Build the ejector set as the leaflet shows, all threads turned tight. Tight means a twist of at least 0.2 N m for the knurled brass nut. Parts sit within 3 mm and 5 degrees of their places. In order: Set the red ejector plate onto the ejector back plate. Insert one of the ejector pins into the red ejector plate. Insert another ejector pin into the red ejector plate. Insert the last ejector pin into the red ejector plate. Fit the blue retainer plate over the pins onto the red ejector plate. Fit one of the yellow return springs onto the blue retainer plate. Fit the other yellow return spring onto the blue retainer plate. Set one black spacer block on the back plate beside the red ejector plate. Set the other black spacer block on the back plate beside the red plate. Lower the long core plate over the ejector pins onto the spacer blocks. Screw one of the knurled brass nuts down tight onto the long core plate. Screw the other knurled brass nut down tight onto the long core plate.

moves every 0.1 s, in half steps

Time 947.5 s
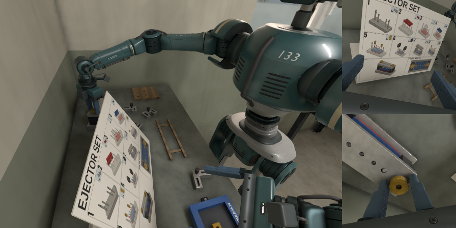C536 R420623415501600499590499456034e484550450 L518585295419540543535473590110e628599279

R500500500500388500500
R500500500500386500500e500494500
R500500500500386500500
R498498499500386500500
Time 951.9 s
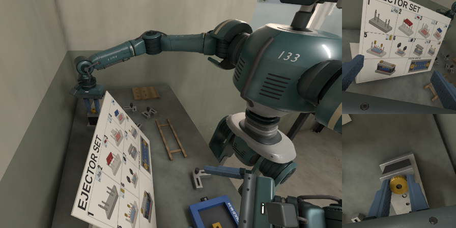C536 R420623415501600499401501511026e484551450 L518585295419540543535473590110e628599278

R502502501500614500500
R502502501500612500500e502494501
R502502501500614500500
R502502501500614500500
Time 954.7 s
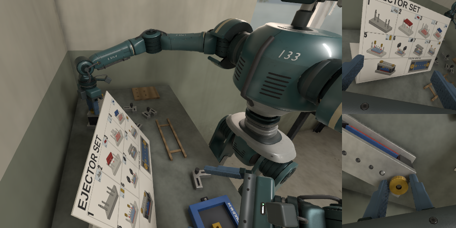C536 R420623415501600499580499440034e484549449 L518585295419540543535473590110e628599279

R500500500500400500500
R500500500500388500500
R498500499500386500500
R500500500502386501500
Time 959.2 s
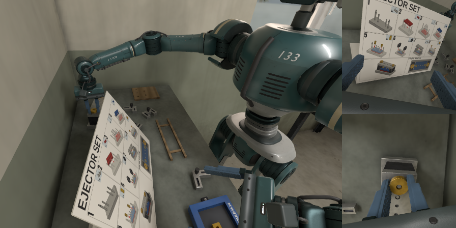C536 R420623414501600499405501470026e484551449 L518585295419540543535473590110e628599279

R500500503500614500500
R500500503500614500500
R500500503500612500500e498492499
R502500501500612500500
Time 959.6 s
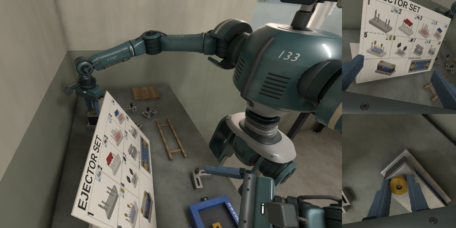C536 R420623414501600499413501549026e484551449 L518585295419540543535473590110e628599279

R502500501500614500500
R502500501500614500500
R502500501500614500500
R502500501500614500500
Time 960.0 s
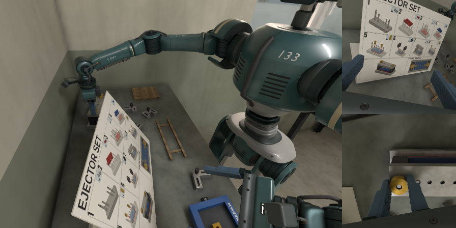C536 R420623415501600499467501595026e484550449 L518585295419540543535473590110e628599279

R502500501500614500500
R502500501500614500500
R502500501499614502500
R503500500499614502500
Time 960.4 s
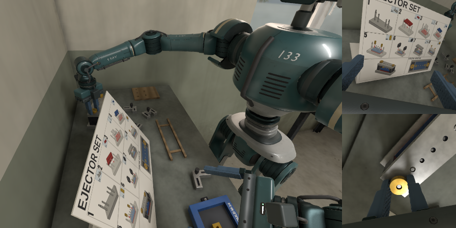C536 R420623415500600499556500583026e484550449 L518585295419540543535473590110e628599279

R503500500498612499500
R503500500498614499500e498494499
R503500500498614499500
R503500500500614500500
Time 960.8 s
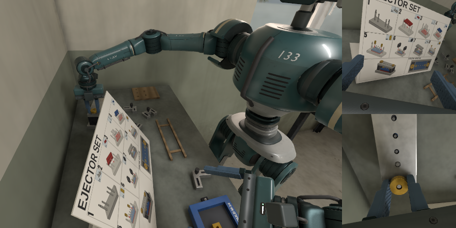C536 R420623415501600499599499515026e484550449 L518585295419540543535473590110e628599279

R501500498500612500500
R501500498500614500500
R500500500500614500500
R500500500500588500500
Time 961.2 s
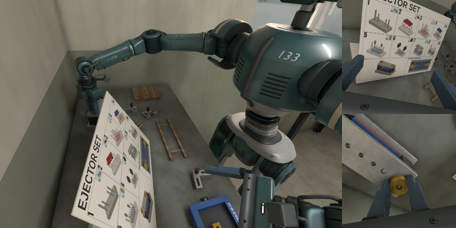C536 R420623415501600499579499439026e484550449 L518585295419540543535473590110e628599279

R500500500500546500500
hold
hold
hold
R500500500500500500510
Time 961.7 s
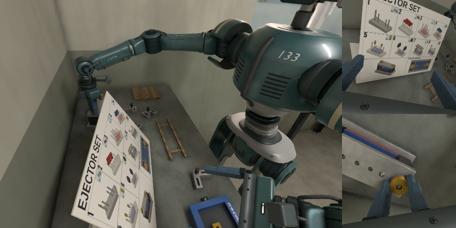C536 R420623415501600499572499430026e484550449 L518585295419540543535473590110e628599279

R500500500500500500508
hold
hold
R500500500500476500500
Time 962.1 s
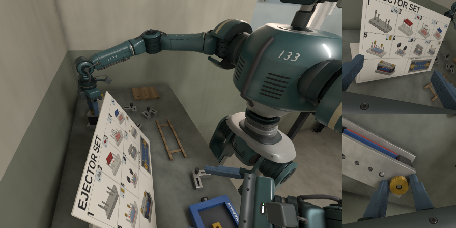C536 R420623415501600499572499430034e484550449 L518585295419540543535473590110e628599279

R500500500500434500500
R500500500500404500500
R500500500500394500500
R500500500500392500500
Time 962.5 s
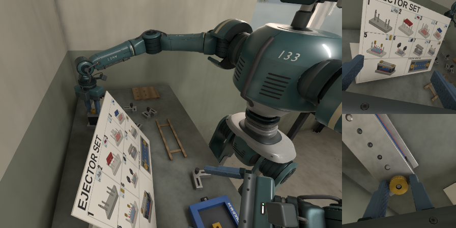C536 R420623415501600499598499482034e484550449 L518585295419540543535473590110e628599279

R500500500500392500500
R500500500500392500500
R500500500500390500500e500496500
R500500500500390500500
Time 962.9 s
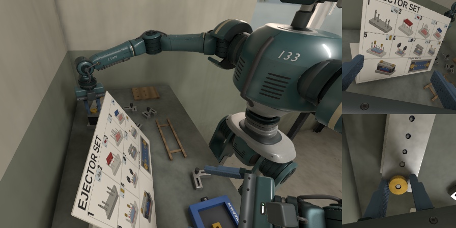C536 R420623415501600499587500549034e484550449 L518585295419540543535473590110e628599279

R498500499500392500500
R500500500500392500500
R500500500500392500500
R500500500499392502500
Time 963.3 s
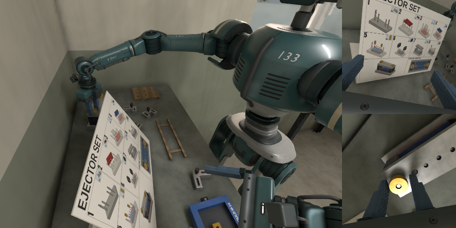C536 R420623415501600499527501596034e484550449 L518585295419540543535473590110e628599278

R500500500499392502500
R500500500502392501500
R500500500502392501500
R500500500500392500500
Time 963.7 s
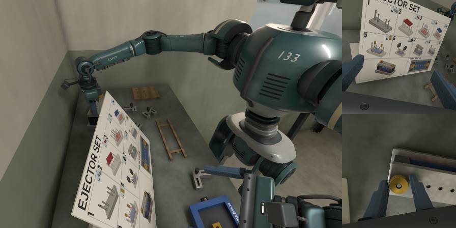C536 R420623415501600499442501582034e484551450 L518585295419540543535473590110e628599278

R500500500500392500500
R500500500500392500500
R500500500500392500500
R499500502500392500500e498494496
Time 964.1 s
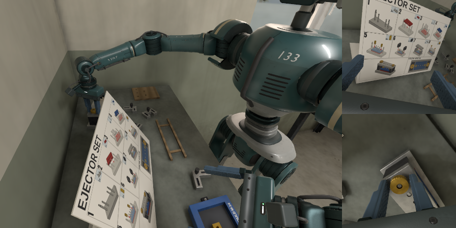C536 R420623415501600499402501518034e484551450 L518585295419540543535473590110e628599278

R500502500500390500500
R500500497500390500500
R501502498502392501500
R500500500500416500500
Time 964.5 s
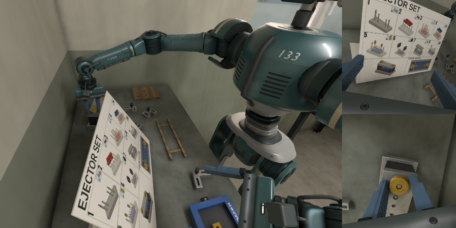C536 R420623414501600499418500442034e484551449 L518585295419540543535473590110e628599279

R500500503500458500500
R500500500500488500500
R500500500
R500500500500500500466
